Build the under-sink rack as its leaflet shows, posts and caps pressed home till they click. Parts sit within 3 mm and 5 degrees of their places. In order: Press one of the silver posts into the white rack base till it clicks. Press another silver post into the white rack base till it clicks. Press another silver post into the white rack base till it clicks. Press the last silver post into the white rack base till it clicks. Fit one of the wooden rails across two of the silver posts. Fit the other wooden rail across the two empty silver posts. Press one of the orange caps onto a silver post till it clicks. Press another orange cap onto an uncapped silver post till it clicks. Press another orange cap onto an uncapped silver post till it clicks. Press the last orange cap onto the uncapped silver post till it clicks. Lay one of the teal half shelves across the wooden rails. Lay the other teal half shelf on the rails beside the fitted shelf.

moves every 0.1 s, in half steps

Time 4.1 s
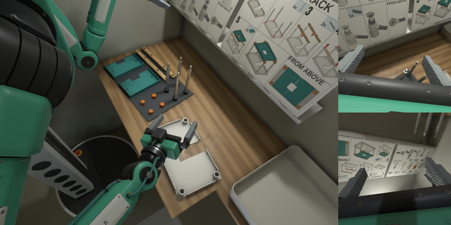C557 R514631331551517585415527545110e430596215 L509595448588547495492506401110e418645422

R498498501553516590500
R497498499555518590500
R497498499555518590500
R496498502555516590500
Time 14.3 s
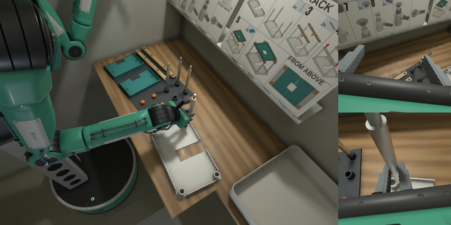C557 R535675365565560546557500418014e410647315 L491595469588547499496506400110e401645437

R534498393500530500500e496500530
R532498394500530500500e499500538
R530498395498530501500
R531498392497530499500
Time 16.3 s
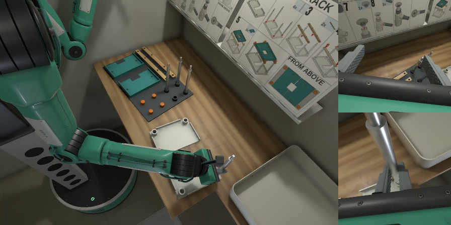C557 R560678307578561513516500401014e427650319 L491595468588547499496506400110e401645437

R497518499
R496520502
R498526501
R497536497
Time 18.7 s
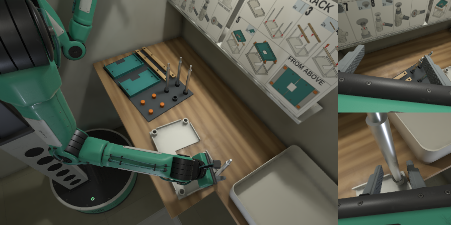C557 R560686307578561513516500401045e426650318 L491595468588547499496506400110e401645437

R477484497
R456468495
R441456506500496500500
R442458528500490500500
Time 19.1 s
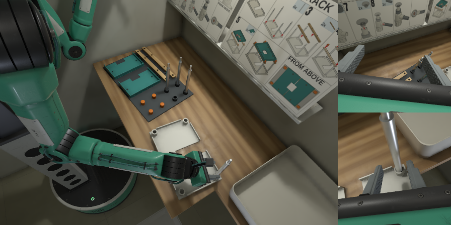C557 R551680307578561514518500402045e419649319 L491595468588547499496506400110e401645437

R458472562500480500500e458492490
R474488595502472499500
R482496608499468498500
R481496611501466497500
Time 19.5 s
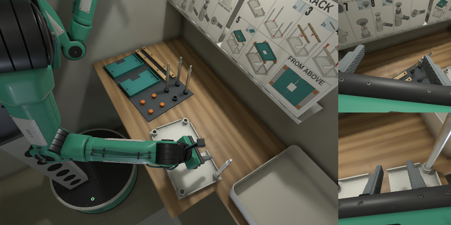C557 R546677327574561529537499407045e413647318 L491595468588547499496506400110e401645437

R478494610502466499500e497500488
R478494610502466499500e504502489
R478496610500466500500e511502495
R478496610500466500500e516502497
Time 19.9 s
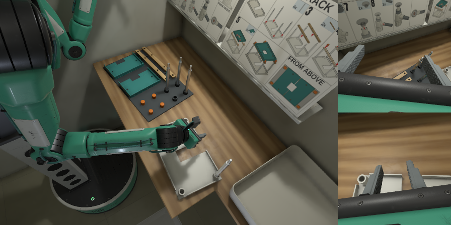C557 R541676350565560546558500419045e413647317 L491594468588547499496506400110e401645437

R480496609502468499500e520504500
R480496609502468499500e525506502
R478494608502466499500
R478494608500466500500
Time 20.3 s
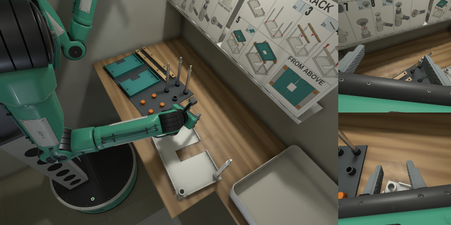C557 R537676373553559561576500434045e417648318 L491595469588547499496506400110e401645437

R478496608500466500500
R476494609502468499500
R476494604502468499500
R478494599502468499500
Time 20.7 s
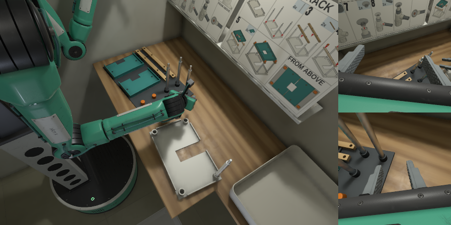C557 R532675395537559572589500454045e425650322 L491595469588547499496506400110e401645437

R482496582500474500500e543504514
R485496561500482500500
R490496533500490500500
hold
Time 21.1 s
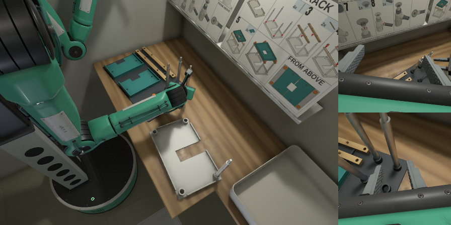C557 R530675406529559575593500464045e431650325 L491595469588547499496506400110e401645437

hold
hold
R506510515
R512524532
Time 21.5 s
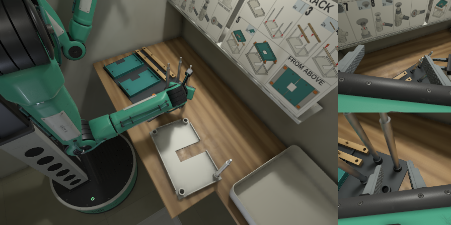C557 R531676408529559576593500464045e431650325 L491595468588547499496506400110e401645437

R517534545
R516536547
R515532544
R513524534
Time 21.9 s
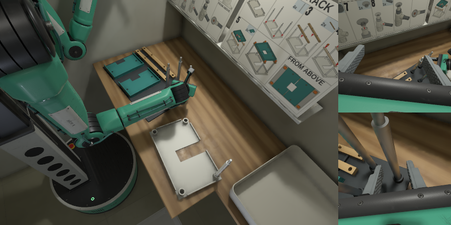C557 R534684418529559576593500465045e436650332 L491595469588547499496506400110e401645437

R505514517
hold
hold
R499498498500500500460
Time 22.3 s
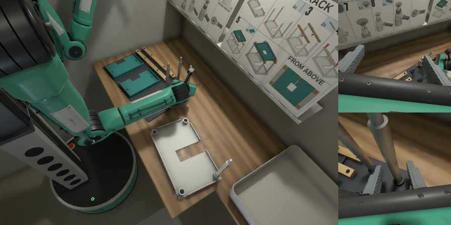C557 R535685419529559575593500464041e438649334 L491595469588547499496506400110e401645437

R499498498500500500460
R499498498502500499470
hold
R499494498500500500500
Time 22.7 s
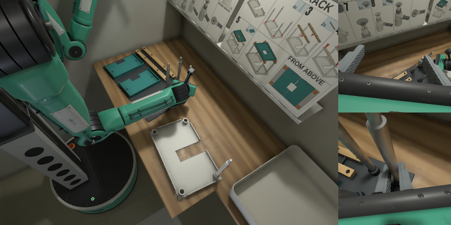C557 R535685419529558576593500464015e437649333 L491595469588547499496506400110e401645437

R499476498
R497456499
R497448499
R497454499
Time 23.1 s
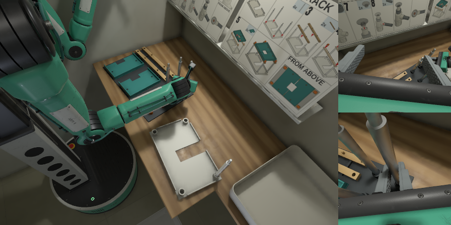C557 R535677419529559576593500464015e437649334 L491595469588547499496506400110e401645437

R498470501
hold
hold
R499498498
R498498495
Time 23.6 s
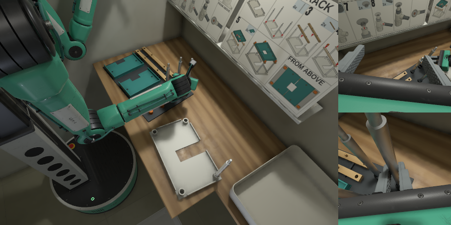C557 R535674419529559576593500464015e437649335 L491595469588547499496506400110e401645437

R493498470500506500500
R488498442500512500500e467504469
R480498415500516500500
R476498397500520500500
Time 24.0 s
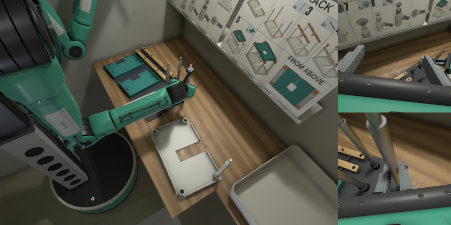C557 R532674406535559573590500456015e430650329 L491595469588547499496506400110e401645437

R478498390502522499500
R478498390502524499500
R477500388500524500500
R475500389500524500500
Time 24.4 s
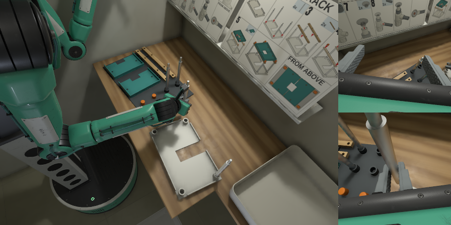C557 R528674383547559566581500441015e415648321 L491595469588547499496506400110e401645437

R475500389500522500500e439482457
R475498389500522500500e442480458
R477498388500522500500e444478461
R477500388500524500500e444478468
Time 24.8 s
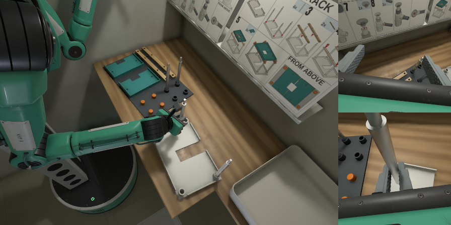C557 R523674359557559557570501429015e402644312 L491595468588547499496506400110e401645437

R477500388500524500500e447476469
R475498389500524500500e450474470
R475498389500522500500
R475498389499522498500
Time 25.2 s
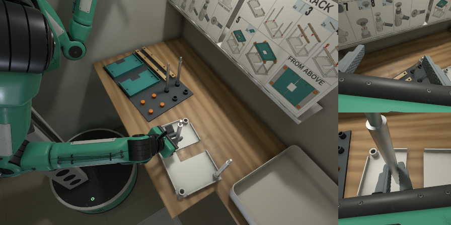C557 R518674336566559547558501418015e391638305 L491595469588547499496506400110e401645437

R475500389497524499500
R475500389498524501500
R475498389500522500500
R477498392500522500500
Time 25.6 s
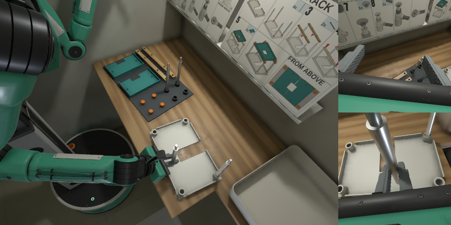C557 R513674312572559535543500410015e383632300 L491595469588547499496506400110e401645437

R479498409500518500500
R484498433500514500500e484482483
R490498463e491490489
R496500486500504500500e497496497
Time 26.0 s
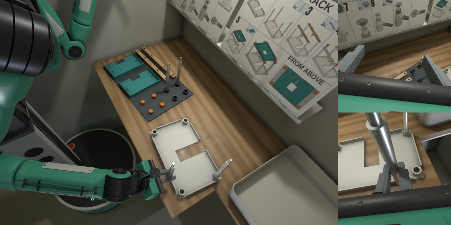C557 R511674300575559529536501407015e379629296 L491595468588547499496506400110e401645437

hold
hold
hold
hold
R513500490
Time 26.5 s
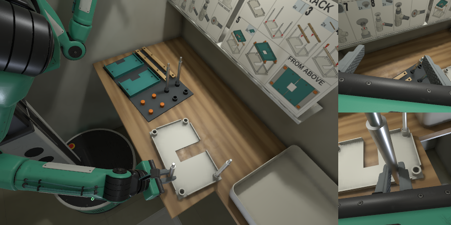C557 R511674300575560529535501406015e379629296 L491595468588547499496506400110e401645437

R527504477
R540508467
R543508464
R540506467
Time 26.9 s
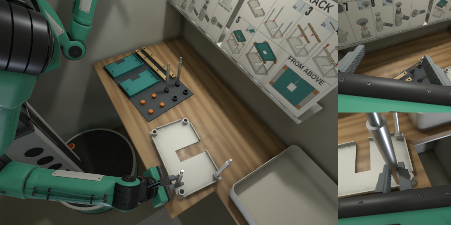C557 R519676295575559529535501406015e387632291 L491595468588547499496506400110e401645437

R530506474
R516508486
R503512497
R496518500
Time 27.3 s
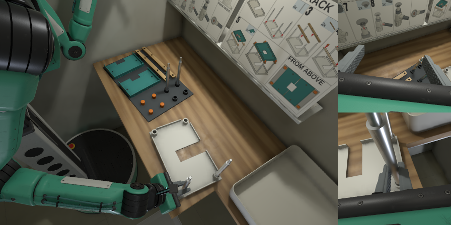C557 R523678291575560529535501406015e391634288 L491595468588547499496506400110e401645437

R496522500
R498528501
R500534500
R498536501
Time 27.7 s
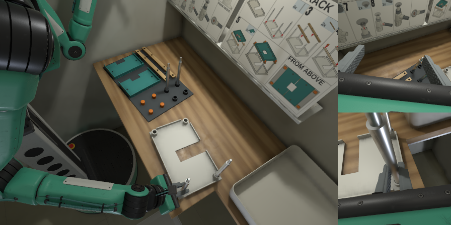C557 R523685291575560529535501406015e392634289 L491595468588547499496506400110e401645437

R498532501
R498530501
hold
R498526501
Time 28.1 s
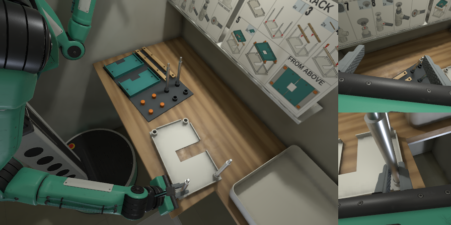C557 R523686291577557529535500406015e393634289 L490595469588547499496506400110e401645437

hold
R498520501
R497506499
R497494499
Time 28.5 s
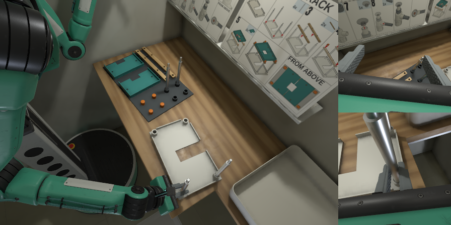C557 R523686291576558529535501406015e392634289 L491595469588547499496506400110e401645437

R497490499
hold
hold
hold
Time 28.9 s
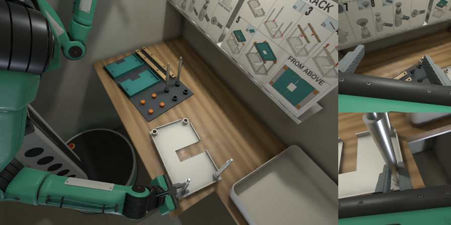C557 R523686291575560529535501406015e392634289 L491595468588547500496506400110e401645437

hold
hold
R498502501
R498504501499500498530
R496504502
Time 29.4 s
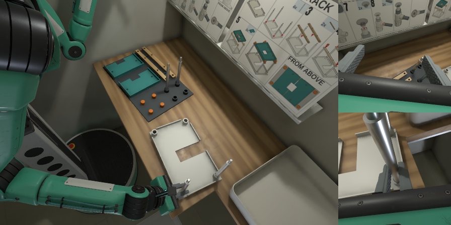C557 R523686291575559528535500406025e392634289 L491594468588547499496506400110e401645437

R496502502500500500500
hold
hold
hold
R479482492e482486488
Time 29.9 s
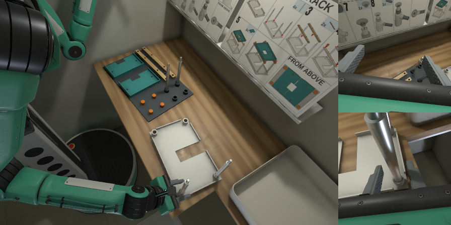C557 R523687291575559529535500406045e392634289 L491595468588547499496506400110e401645437

R458466488
R436454498500496500500
R426450520500490500500
R429456551500486500500
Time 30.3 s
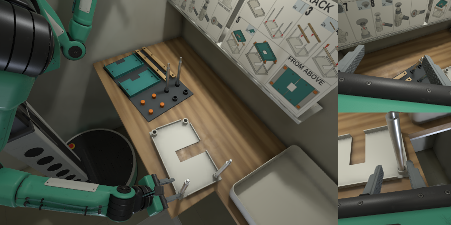C557 R512678291574560531538500407045e381627287 L491594468588547500496506400110e401645437

R439466579500482500500
R456476598500482500500
R467484604500482500500
R479490607500480500500
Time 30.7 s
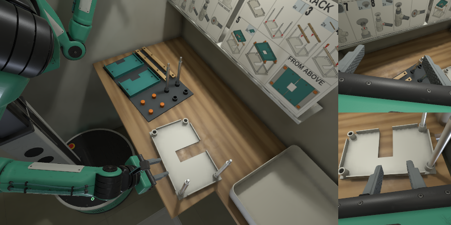C557 R502673310570560539549500413045e373623293 L491595469588547500496506400110e401645437

R488494608500476500500
R495498609500476500500
R500500609502478499500
R502502608502480499500e525528526
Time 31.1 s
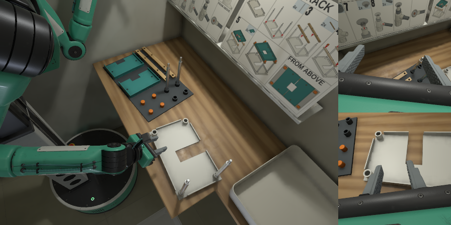C557 R501672333563559550562500422045e375626300 L491595468588547499496506400110e401645437

R504502608500480500500e529528522
R504500608500480500500e538528503
R504500608500480500500e542530506
R503502606500480500500e543532523
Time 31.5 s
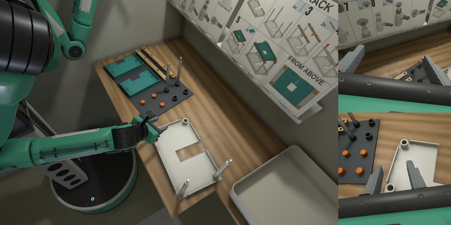C557 R502673356555559558573500431045e382632303 L491595469588547499496506400110e401645437

R505502607501480502500e544532535
R504502608501480502500e555532515
R504502608500480500500e558532512
R503502606500480500500
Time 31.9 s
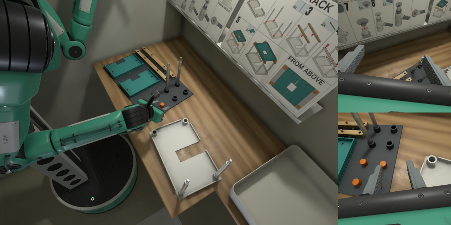C557 R503674379546560566582500443045e392639308 L491595469588547499496506400110e401645437

R503500606500480500500
R503500606500480500500
R504500599500480500500
R503500582500484500500
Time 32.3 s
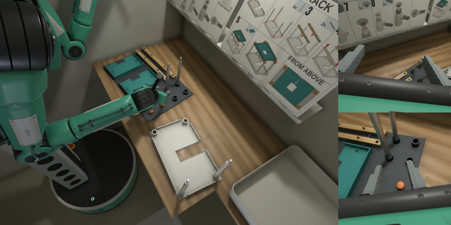C557 R504674401536560571589500455045e402644318 L491595469588547499496506400110e401645437

R501500561500488500500
R498498531
R498498510
R497498499
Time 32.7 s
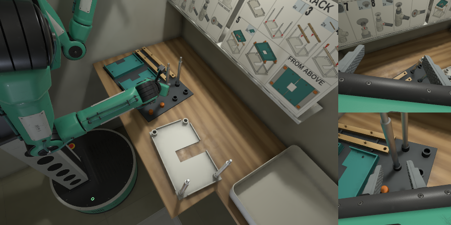C557 R504674409532560573592500460045e406645323 L491595469588547499496506400110e401645437

hold
hold
hold
R506512515e527508488
